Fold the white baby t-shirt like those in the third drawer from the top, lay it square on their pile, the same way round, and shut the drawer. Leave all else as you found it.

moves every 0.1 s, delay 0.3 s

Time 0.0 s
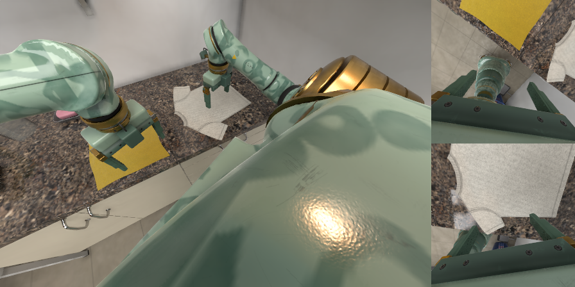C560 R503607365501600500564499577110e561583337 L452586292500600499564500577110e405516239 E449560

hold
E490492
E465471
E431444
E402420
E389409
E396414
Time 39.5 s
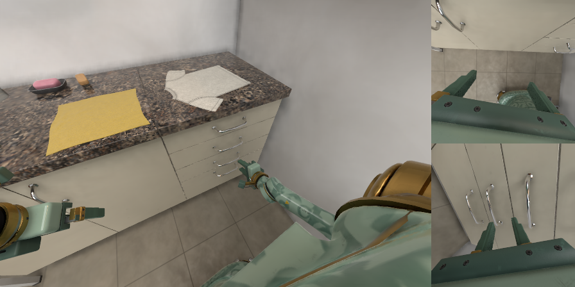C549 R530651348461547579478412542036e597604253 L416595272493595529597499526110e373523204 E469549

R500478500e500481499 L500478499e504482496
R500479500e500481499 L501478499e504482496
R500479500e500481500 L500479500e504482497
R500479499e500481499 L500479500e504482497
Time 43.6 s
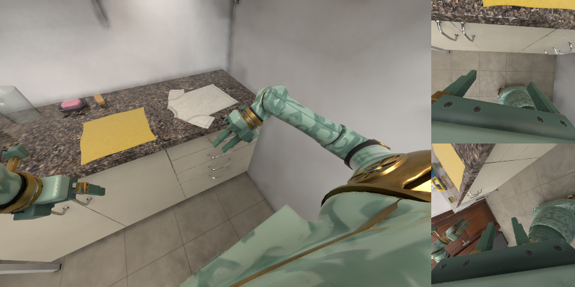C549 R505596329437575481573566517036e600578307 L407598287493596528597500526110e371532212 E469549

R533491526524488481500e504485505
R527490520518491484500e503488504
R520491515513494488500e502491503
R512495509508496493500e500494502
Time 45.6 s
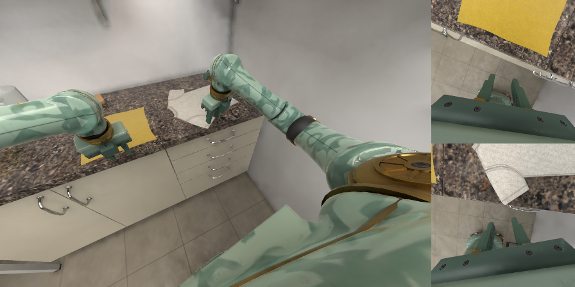C549 R495595367481597518569500572036e565575328 L423597324485597521580499559036e391528250 E469549

R467503517500498500500e461493500 L515499535500489499500
R479501511 L510499522500494500500
L504499507
hold
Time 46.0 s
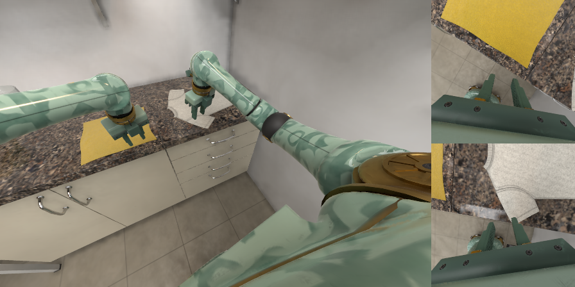C549 R480597376482597516567500574036e546574330 L430597340482597517569500572036e407530264 E469549

R500500499
hold
L500499500
R500499500
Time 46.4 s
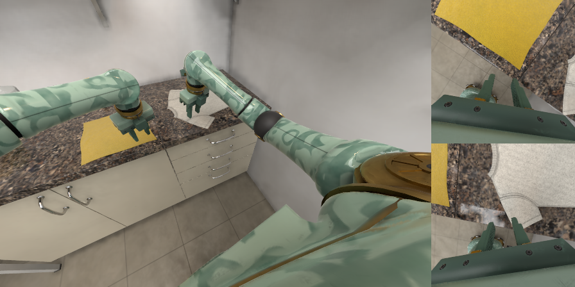C549 R477597378482597517567500575036e540572330 L431597344481597516567500575036e415532268 E469549

hold
R500500500
hold
hold
hold
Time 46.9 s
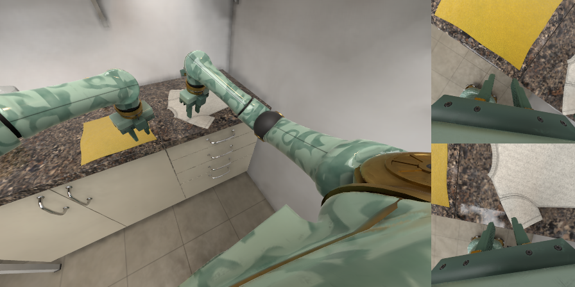C549 R477597378482597517567500575036e540572330 L431597344481597517567500574036e415532268 E469549

hold
B501500500
B503499499
B504499499
B505499498
B506499498
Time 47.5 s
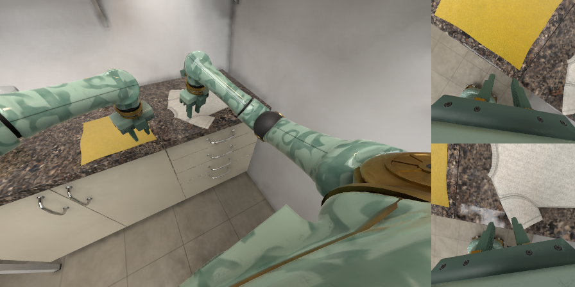C549 R477597378482597517567500575036e540572330 L431597344481597517567500574036e415532268 E469549

B508498497
B509498497
B510498496
B511498496
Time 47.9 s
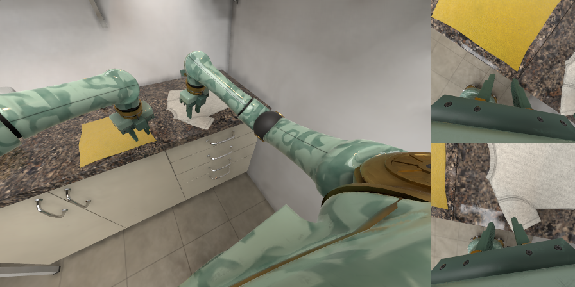C549 R477597378482597517567500575036e540572330 L431597344481597517567500574036e415532268 E469549

B512497496
B514497495
B515497495
B516497494
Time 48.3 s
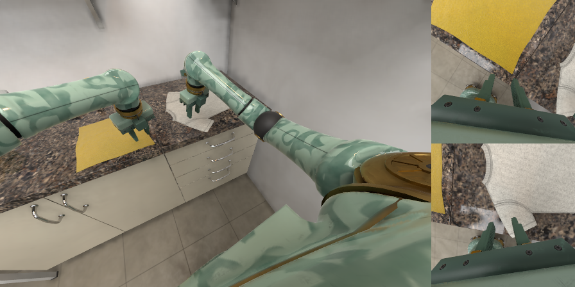C549 R477597378482597517567500575036e540572330 L431597344481597517567500574036e415532268 E469549

B516497494
B517496494
B518496494
B520496493
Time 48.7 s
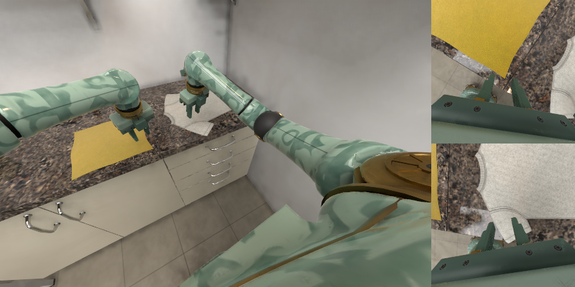C549 R477597378482597517567500575036e540572330 L431597344481597517567500574036e415532268 E469549

B520496492
R500499500 B521496492
B521495493
B522495493
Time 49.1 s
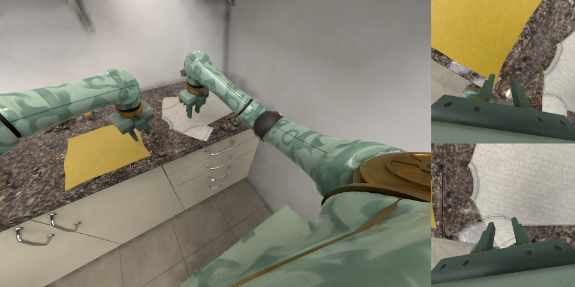C549 R477597378482597517567500575036e539572330 L431597344481597517567500574036e415532268 E469549

B522495492
B523495491
B523495491
B523495492
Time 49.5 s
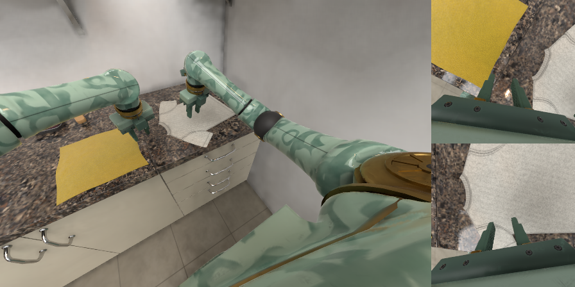C549 R477597378482597517567500575036e540572330 L431597344481597517567500574036e415532268 E469549

B524495492
B524495492
B524495491
B524495491
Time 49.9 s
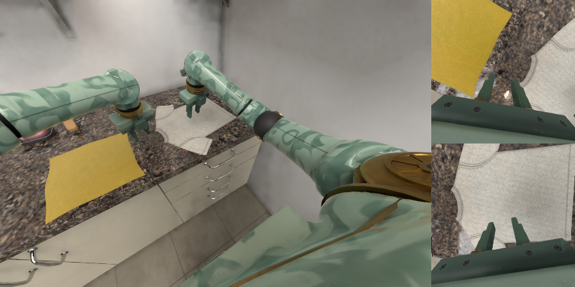C549 R477597378482597517567500575036e540572330 L431597344481597517567500574036e415532268 E469549

B524495491
B524495492
B524495492
B524495492
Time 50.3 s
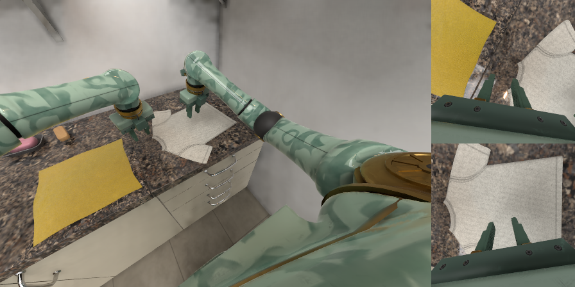C549 R477597378482597517567500575036e540572330 L431597344481597517567500574036e415532268 E469549

B523495491
B522496492
B522496492
B522495492
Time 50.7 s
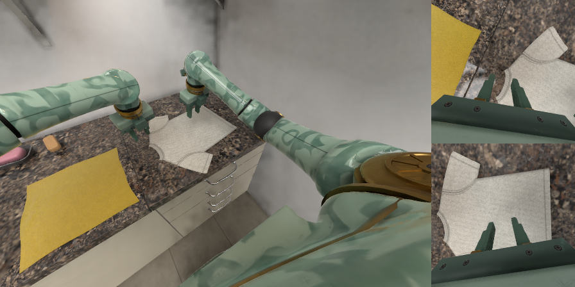C549 R477597378482597517567500575036e540572330 L431597344481597517567500574036e415532268 E469549

B521495492
B520496493
B520496493
B519496493
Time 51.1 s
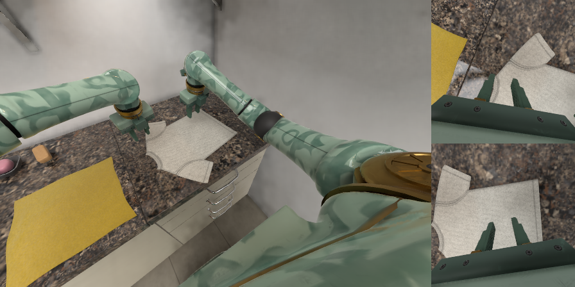C549 R477597378482597517567500575036e540572330 L431597344482597517567500574036e415532268 E469549

B518496494
B517496494
B516497494
B515497494
